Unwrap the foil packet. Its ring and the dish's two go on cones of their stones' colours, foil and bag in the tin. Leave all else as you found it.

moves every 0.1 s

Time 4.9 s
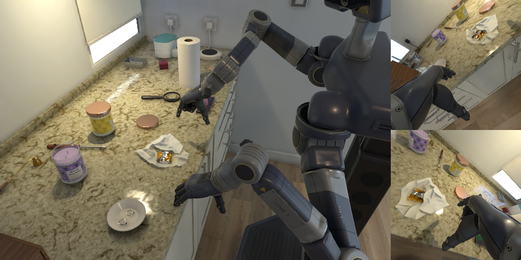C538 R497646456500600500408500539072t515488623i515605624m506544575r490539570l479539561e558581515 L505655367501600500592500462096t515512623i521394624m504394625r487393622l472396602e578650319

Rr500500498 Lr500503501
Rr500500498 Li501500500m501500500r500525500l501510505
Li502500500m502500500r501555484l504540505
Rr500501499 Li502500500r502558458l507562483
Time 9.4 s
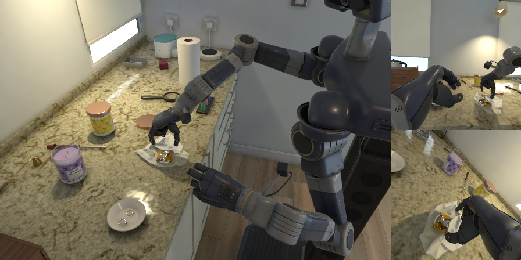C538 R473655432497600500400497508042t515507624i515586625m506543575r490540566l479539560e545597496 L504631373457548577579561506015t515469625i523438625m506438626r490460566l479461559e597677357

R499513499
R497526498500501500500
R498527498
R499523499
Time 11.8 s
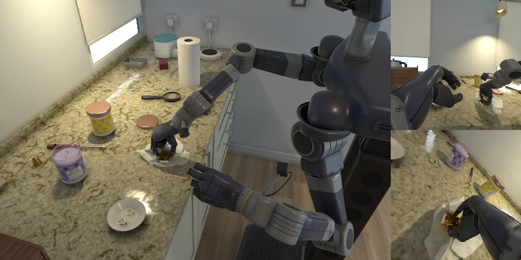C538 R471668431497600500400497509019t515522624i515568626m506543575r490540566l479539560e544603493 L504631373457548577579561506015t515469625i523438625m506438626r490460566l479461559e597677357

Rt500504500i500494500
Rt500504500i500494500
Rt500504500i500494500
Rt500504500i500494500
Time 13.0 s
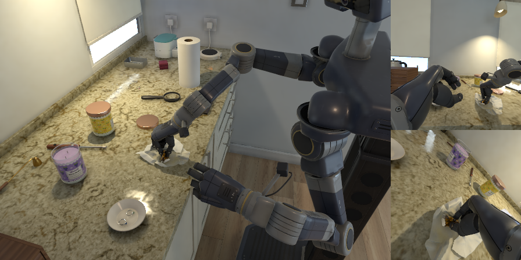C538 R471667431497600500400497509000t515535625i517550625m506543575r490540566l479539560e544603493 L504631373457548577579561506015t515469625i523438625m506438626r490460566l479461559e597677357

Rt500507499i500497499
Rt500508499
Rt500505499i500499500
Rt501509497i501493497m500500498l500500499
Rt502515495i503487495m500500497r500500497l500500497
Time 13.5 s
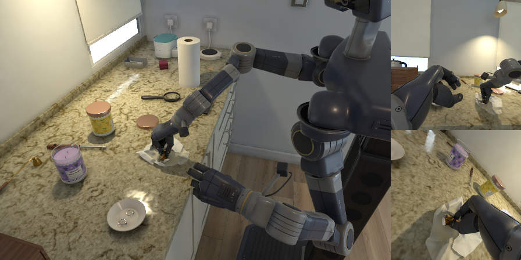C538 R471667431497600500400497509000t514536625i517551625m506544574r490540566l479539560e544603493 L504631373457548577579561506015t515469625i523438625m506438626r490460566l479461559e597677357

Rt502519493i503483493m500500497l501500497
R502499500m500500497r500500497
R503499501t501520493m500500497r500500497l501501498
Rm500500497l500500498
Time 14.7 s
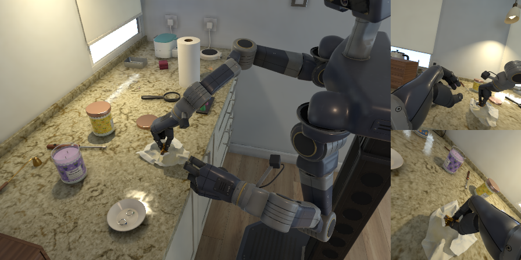C538 R471659432496600499400496509000t515536625i518550625m506545563r490541557l478541551e545600495 L501631380455537581581555520015t515469625i523438625m506438626r490460566l479461559e591683372

R499491503497499503500r500502499e503495508 L499498510506498499500e474506542
R499491503497499503500 L498496510505497499500e456502556
R497490506496499504500 L497498513506497498500e447493569
R493487510493499508500 L495500521511497496500e458481578
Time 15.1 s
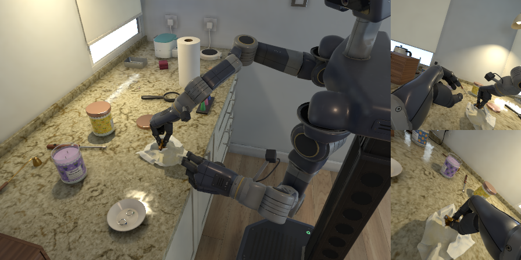C538 R469655434491599494401491507000t515536625i518550625m506545563r490543556l478542551e546598500 L499629385452530582581551529015t515469625i523438625m506438626r490460566l479461559e572683398

R490484514490499511500 L494499526515495495500e478471577
R490483515489498512500 L494498528516494495500
R491483514489497512500 L494498528516495495500
R490483513489497512500 L492499527516495495500
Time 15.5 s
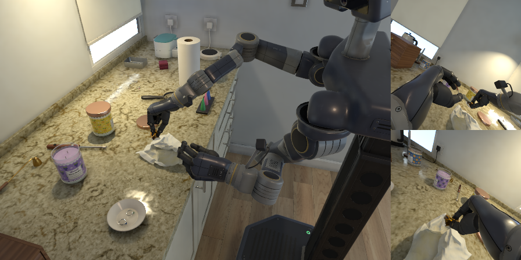C538 R463648439474594478403475507000t515536625i518549625m506545563r490543556l478542551e550600512 L495629397447512584581535547015t515469625i523438625m506438626r490460566l479461559e568667430

R491485512490498511500 L490499525516494495500
R495491508494499507500 L489500523516494495500e532457536
L486501521516494494500e529460527
L478502519515494492500
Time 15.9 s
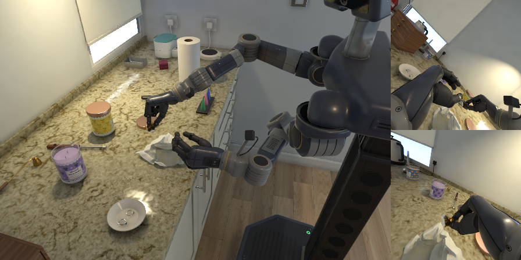C538 R460644443465588468406466508000t515536625i518549625m506545563r490543556l478542551e553603518 L489628408440496580578515560015t515469625i523438625m506438626r490460566l479461559e580647447

L470501518513494490500
L460503514512495488500
L454504508511495486500e466463513
L457504501509496486500e460461510
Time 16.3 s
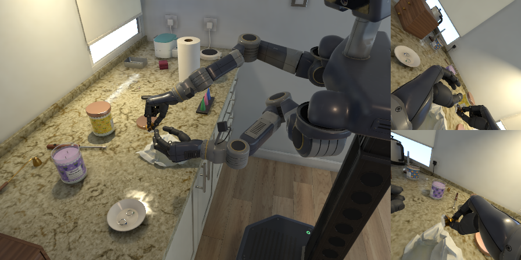C538 R460644442465588468406466508000t515536625i518549625m506545563r490543556l478542551e553603517 L472630414433493573574488567015t515469625i523438625m506438626r490460566l479461559e574631455

L465503497507498486500
L479501494503503485500
L492499493500507484500
L498499493499509484500
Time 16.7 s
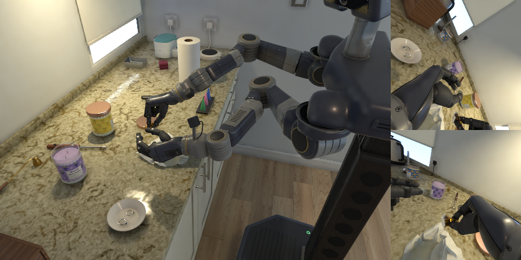C538 R460644442465588468406466508000t515536625i518549625m506545563r490543556l478542551e553603517 L461631412435504576571468563015t515469625i523438625m506438626r490460566l479461559e557617455

L499500493498510484500
L499501493498510484500
L499501493498510484500e467484486
Re500500500 L499500493498510484500e470484484
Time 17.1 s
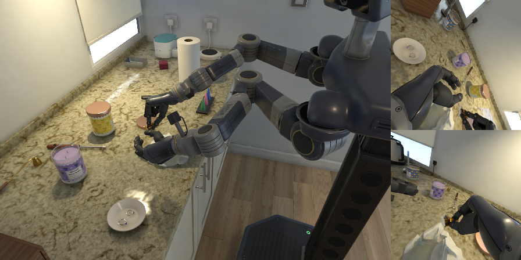C538 R460644442465588468406466508000t515536625i518549625m506545563r490543556l478542551e553602517 L461632410448518583570453554015t515469625i523438625m506438626r490460566l479461559e542609449

L500500494498510485500e472481482
L500501495498510485500e475483482
L499501497499509485500
L499503501499508486500
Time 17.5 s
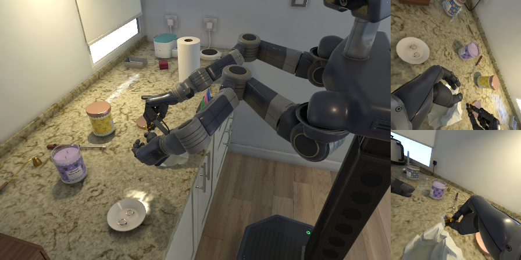C538 R460644442465588468406466508000t515536625i518549625m506545563r490543556l478542551e553602517 L461633408469531590563436544015t515469625i523438625m506438626r490460566l479461559e531602442

L500507510499507488500
L500511528499504493500
L500513540
L501508528
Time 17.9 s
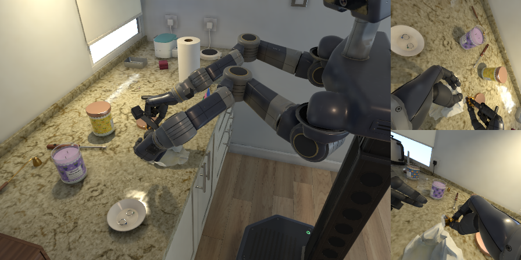C538 R460644442465588468406466508000t515536625i518549625m506545563r490543556l478542551e553602517 L460638419479535591558429541015t515469625i523438625m506438626r490460566l479461559e535604444

hold
hold
hold
hold
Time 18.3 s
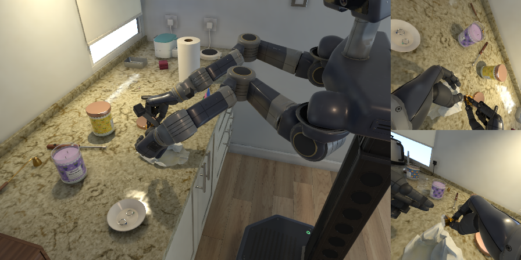C538 R460644442465588468406466508000t515536625i518549625m506545563r490543556l478542551e553602517 L460639421478535591558430541015t515469625i523438625m506438626r490460566l479461559e536605445

hold
L501499500
hold
hold
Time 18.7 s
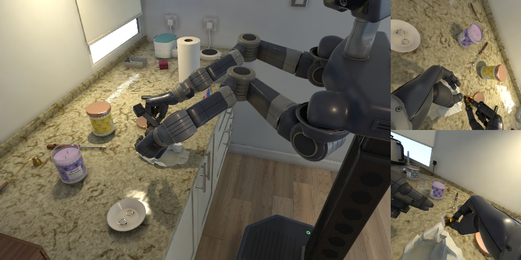C538 R460644442465588468406466508000t515536625i518549625m506545563r490543556l478542551e553602517 L460639421478535591558430541015t515469625i523438625m506438626r490460566l479461559e536605445

R498501495498501505500 L502504493505496499500
R494502492495502509500 L504509486510491497500
R494502490493502510500 L505511483511489497500
R494501490493502511500e498526497 L505510483512489497500e490495492
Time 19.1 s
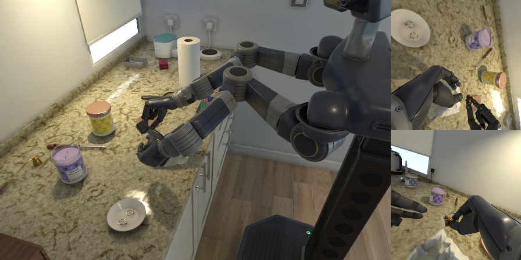C538 R457645439454580463412455514000t515536625i518549625m506545563r490543556l478542551e552610517 L461642415467523592550422537015t515469625i523438625m506438626r490460566l479461559e534604444

R494501490494502511500 L504509486512490497500e491494493
R493502490494502511500 L502508492511490497500
R493502491493502511500 L494508508507493498500
R494502492494502510500 L488507521504497499500
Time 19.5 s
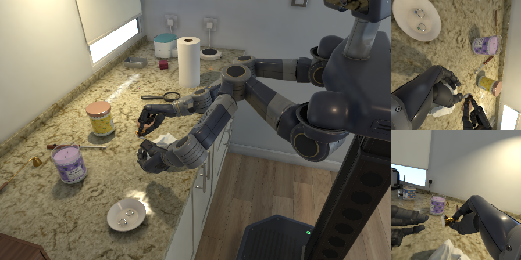C538 R453645434441568457420444521000t515536625i518549625m506545563r490543556l478542551e552623514 L459646415457511590543416531015t515469625i523438625m506438626r490460566l479461559e532603443

R497502496496501506500 L492504517501499499500
L498500506
hold
hold
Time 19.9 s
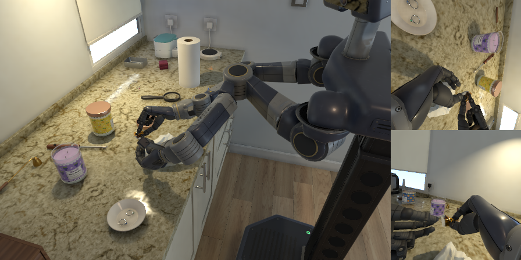C538 R452645433438565456422441523000t515536625i518549625m506545563r490543556l478542551e553629512 L457646418457511589543415531015t515469625i523438625m506438626r490460566l479461559e535603444

R501499500 L497501508501499500500
L493502516
L493501516
L496500512
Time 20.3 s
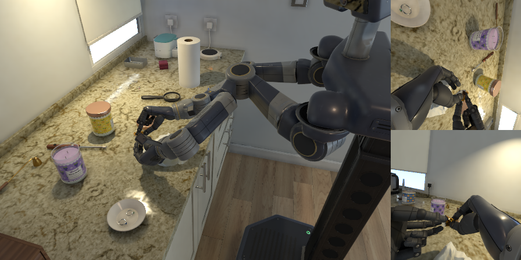C538 R452645433438565456422441523000t515536625i518549625m506545563r490543556l478542551e553629512 L454647424456511589542415531015t515469625i523438625m506438626r490460566l479461559e537603446

L498500507
hold
hold
hold
Lt500494500i500504501m500505500
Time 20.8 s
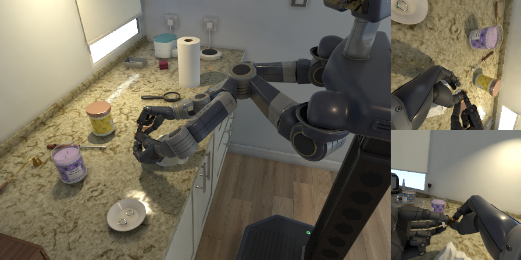C538 R452645433438565456422441523000t515536625i518549625m506545563r490543556l478542551e553629512 L453647425456511589542415531015t515468625i523438625m506438626r490460566l479461559e538603446

hold
Lt500494500i500505500m500506500
Lt500494499i500507499m500506499
Lt500494500i500507500m500506500
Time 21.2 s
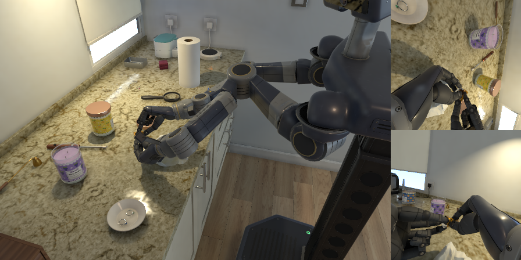C538 R452645433438565456422441523000t515536625i518549625m506545563r490543556l478542551e553629512 L454647425456511589542415531001t515462625i524445626m506446625r490460566l479461559e538603446

Lt500494500m500505500
Lt500494500i500507499m500505500
Lt500493499i500506498m500506499
Lt500494498m500503499
Lt501489496i498506498m500505497r500500498l500500499
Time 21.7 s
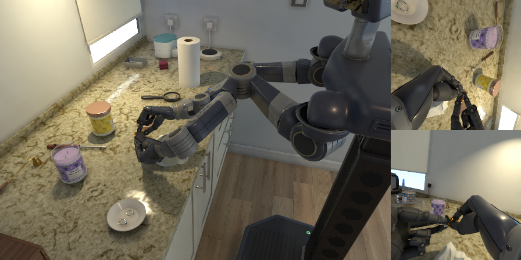C538 R452645433438565456422441523000t515536625i518549625m506545563r490543556l478542551e553629512 L454647425456511589542415531000t515460626i525449626m506449627r490460566l479461559e538603446

Lt501484494i497508497m499507495r500500497l500500497
Lr500500497
Lr500500497l501500497
Lr500500497
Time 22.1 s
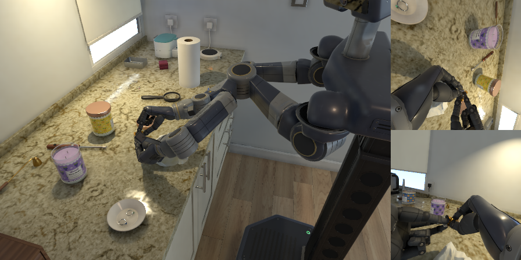C538 R452645433438565456422441523000t515536625i518549625m506545563r490543556l478542551e553629512 L454647425456511589542415531000t515459625i525450626m505449626r490460562l479460556e538603446

L503499497m500507497r500500497l501499498
L505498493r500500497l500500498
L506498489l500500498
L507498487r500499497l500500498e494497496
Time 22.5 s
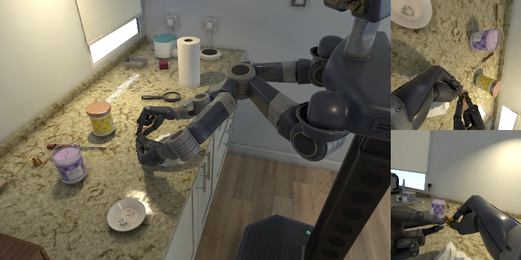C538 R452645433438565456422441523000t515536625i518549625m506545563r490543556l478542551e553629512 L455647422456511589542415531000t515459625i525450626m506449626r490460559l479460554e537603446

L509498486l500499498
L511498483
L512497480r499499499l500499499
L512497479l500499499
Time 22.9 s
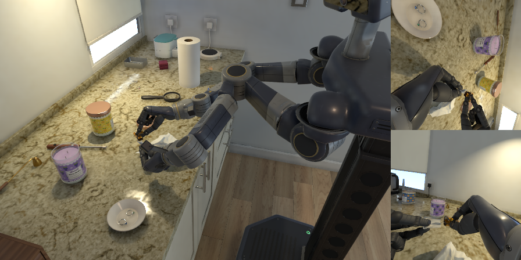C538 R452645433438565456422441523000t515536625i518549625m506545563r490543556l478542551e553629512 L460646414456511589542415531000t515459625i525450626m506449626r490459557l478459552e533603443

L509498484r500499499
L505499493r500498499
L502499499
hold
hold
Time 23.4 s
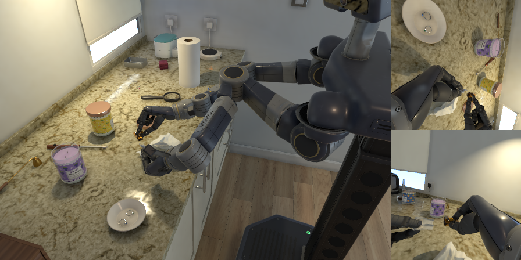C538 R452645433438565456422441523000t515536625i518549625m506545563r490543556l478542551e553629512 L461646410456511589542415531000t515459625i525450626m506449626r490457556l478458551e531603441

L501499500e501510502
Re500501499 L501499499e503530503
Le504544503
Le505549499
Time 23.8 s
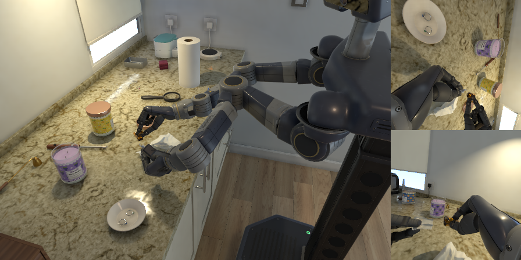C538 R452645433438565456422441523000t515536625i518549625m506545563r490543556l478542551e553629512 L461646410456511589542415531000t515459625i525450626m506449626r490457556l478458551e532614442

Le506549496
Le506546492
Le506545488
Le506543484
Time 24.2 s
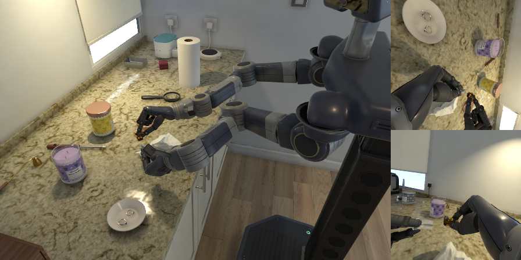C538 R452645433438565456422441523000t515536625i518549625m506545563r490543556l478542551e553629512 L461646410456511589542415531000t515459625i525450626m506449626r490457556l478458551e535635439

Le506541481
Le506539478
Le507537476
Le507534474
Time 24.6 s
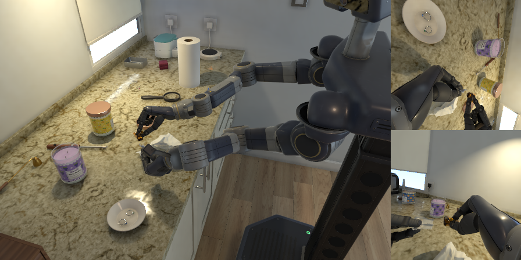C538 R452645433438565456422441523000t515536625i518549625m506545563r490543556l478542551e553629512 L461646410456511589542415531000t515459625i525450626m506449626r490457556l478458551e538653429

L501499500e506531472
Le506528471
Le506525470
Le506522469
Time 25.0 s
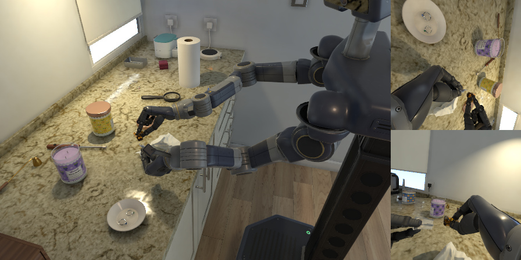C538 R452645433438565456422441523000t515536625i518549625m506545563r490543556l478542551e553629512 L461646411456511589542415531000t515459625i525450626m506449626r490457556l478458551e540665416

Le505519469
Le505516470
Le504514471
Le504512471
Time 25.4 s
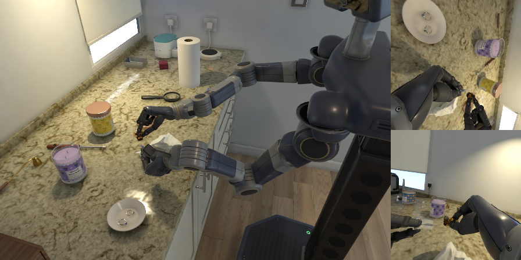C538 R452645433438565456422441523000t515536625i518549625m506545563r490543556l478542551e553629512 L461646410456511589542415531000t515459625i525450626m506449626r490457556l478458551e542673402

Le504509472
Le504507473
Le503506475
hold
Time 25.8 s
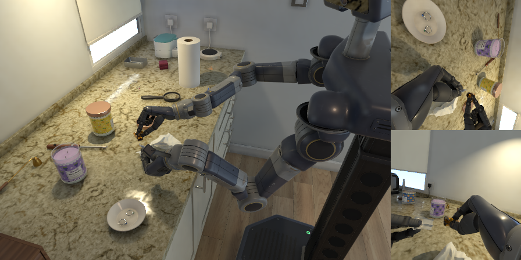C538 R452645433438565456422441523000t515536625i518549625m506545563r490543556l478542551e553629512 L461646410456511589542415531000t515459625i525450626m506449626r490457556l478458551e544676390

hold
hold
R503477500501500501500e496481502 L494487500493502503500
R504454499503500501500 L486475499485504505500
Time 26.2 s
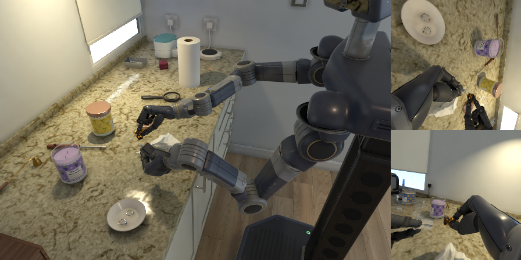C538 R452641433438565456423441522000t515536625i518549625m506545563r490543556l478542551e552626513 L460644410457514589544417534000t515459625i525450626m506449626r490457556l478458551e541675390

R505447499503500500500 L483471499483504506500
R505448498503499500500e496458501 L484472499483504506500
R505447498503499500500e499456500 L484472500483505506500e480487498
R506447499503499500500e501460498 L484471500483505506500e472474492
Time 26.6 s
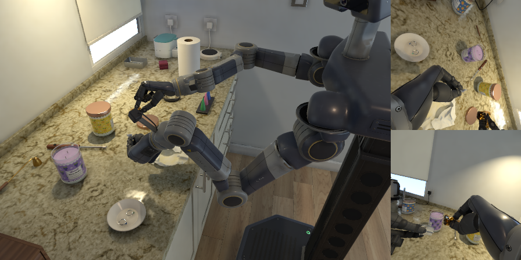C538 R454618432438567459422440519000t515536625i518549625m506545563r490543556l478542551e551607514 L452633410461533586554433551000t515459625i525450626m506449626r490457556l478458551e527664388

R509449497503499500500e503463498 L484471500483505505500
R513454496504500501500e505466498 L485472499483504506500
R516468494510499501500 L486474499484504506500
R518484493515497501500 L486476497484504506500
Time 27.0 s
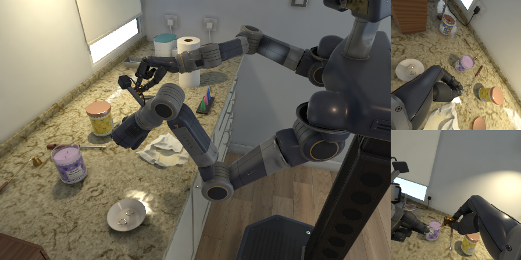C538 R458600431438570464423438512000t515536625i518549625m506545563r490543556l478542551e552591512 L445621409464552577563452562000t515459625i525450626m506449626r490457556l478458551e516652385

R521493491517497502500 L487478495483505507500
R524497490517497502500 L488480493483505506500
R525498490518497502500e501493496 L489482491484504506500
R524499491517497502500e498499495 L490484489484504507500
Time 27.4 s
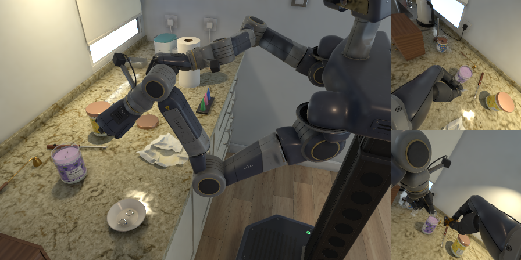C538 R468598427437575481425435491000t515536625i518549625m506545563r490543556l478542551e554584511 L438613405464567564571475566000t514459625i525450626m506449626r490457556l478458551e510642381

R516500494510498501500e498500497 L490487486484506506500
L491488482485508506500
L492491478485508506500
L493494475485508505500
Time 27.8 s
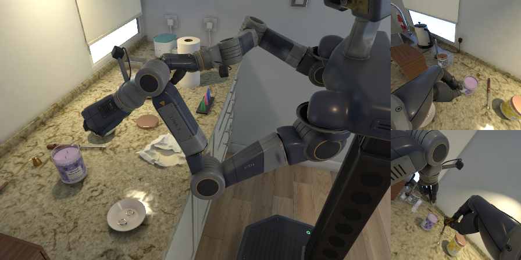C538 R472598426437576487426435484000t515536625i518549625m506545563r490543556l478542551e554584510 L434609396464578550579498561000t514459625i525450626m506449626r490457556l478458551e508638374

L495497473485509505500
L496500470485509506500
L497502467485508506500
L498503466485508506500e508505476
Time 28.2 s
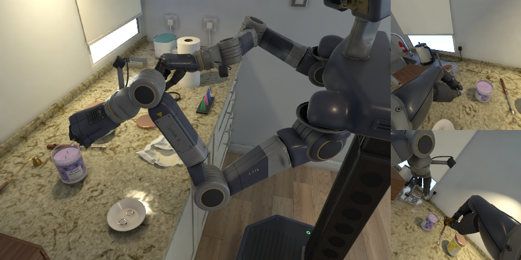C538 R472598426437576487426435484000t515536625i518549625m506545563r490543556l478542551e554584510 L431609382463586536586517548000t514459625i525450626m506449626r490457556l478458551e510638365

L498504466485509506500
L498504466485509506500
L498504466485508505500
L498505466484508505500
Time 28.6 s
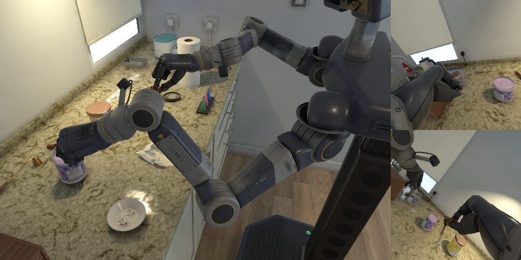C538 R472598425437576487426435484000t515536625i518549625m506545563r490543556l478542551e554584510 L429612365460589520589533530000t514459625i525450626m506449626r490457556l478458551e515641355

L498505466484508506500
L498505466485508506500
L498504466485509506500
L498504468486508505500
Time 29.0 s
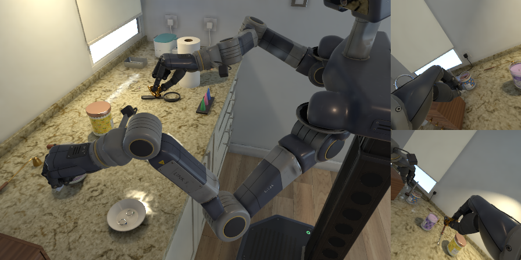C538 R472598426437576487426435484000t515536625i518549625m506545563r490543556l478542551e554584510 L428614349454589504589546508000t514459625i525450625m506449626r490457556l478458551e520643348

L500503481491504503500
L501500495
hold
hold
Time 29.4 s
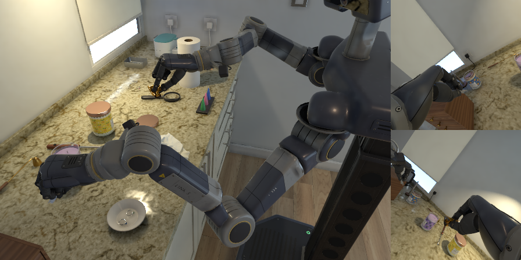C538 R472598426437576487425435484000t515536625i518549625m506545563r490543556l478542551e554584510 L427615344452588499588548501000t514459625i525450625m506449626r490457556l478458551e522644346

hold
L502499500
hold
L503499501
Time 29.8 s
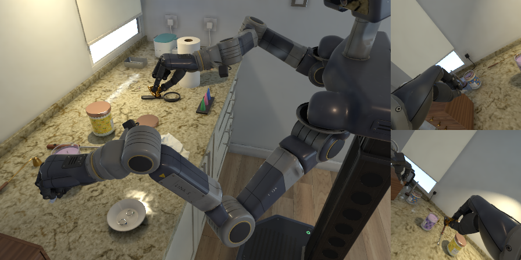C538 R472598425437576487425435484000t515536625i518549625m506545563r490543556l478542551e554584510 L427615344452588499588548502000t514459625i525450625m506449626r490457556l478458551e522644346

L503498502500501500500
L502498501
hold
hold
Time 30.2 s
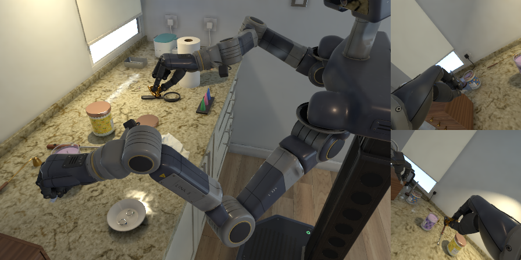C538 R472598426437576487425435484000t515536625i518549625m506545563r490543556l478542551e554584510 L427615344452588499588548501000t514459625i525450625m506449626r490457556l478458551e522644346

Le504497491
Le510492479
Le514489474
Le514485473
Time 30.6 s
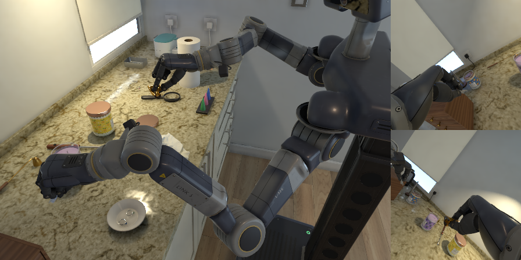C538 R472598425437576487426435484000t515536625i518549625m506545563r490543556l478542551e554584510 L427615344452588499588548501000t514459625i525450625m506449626r490457556l478458551e526641338

Le515484474
Le515481475
L501498501e515478476
Le515477478
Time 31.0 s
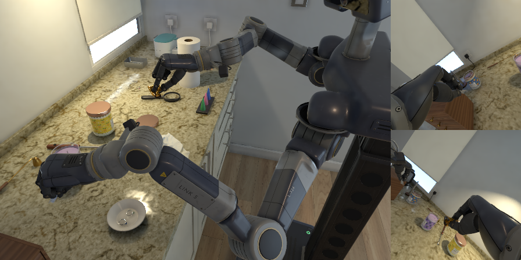C538 R472598426437576487425435484000t515536625i518549625m506545563r490543556l478542551e554584510 L427615344452588499588548501000t514459625i525450625m506449626r490457556l478458551e533632327

Le515474480
Le515472482
Le513469485
Le514469487
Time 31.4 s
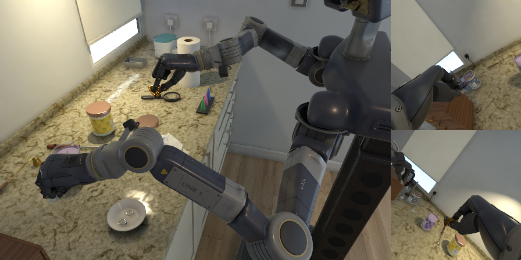C538 R472598426437576487426435484000t515536625i518549625m506545563r490543556l478542551e554584510 L427615344452588499588548501000t514459625i525450625m506449626r490457556l478458551e539619319

Le512468490
L502499501e508477494
hold
hold
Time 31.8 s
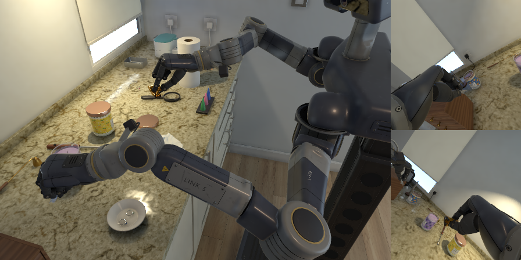C538 R472598426437576487425435484000t515536625i518549625m506545563r490543556l478542551e554585510 L427615344452588499588548501000t514459625i525450625m506449626r490457556l478458551e543610316

hold
hold
B501500498
R502499501 B504499492
B507497483
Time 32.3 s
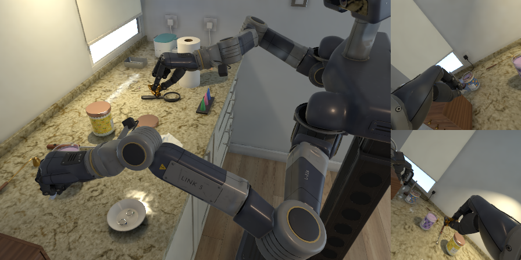C538 R471598428436576488425435485000t515536625i518549625m506545563r490543556l478542551e554585511 L425615347452588501588548500000t514459625i524450625m506449626r490457556l478458551e542610317

B511495474
B515494466
B519493458
B522491450
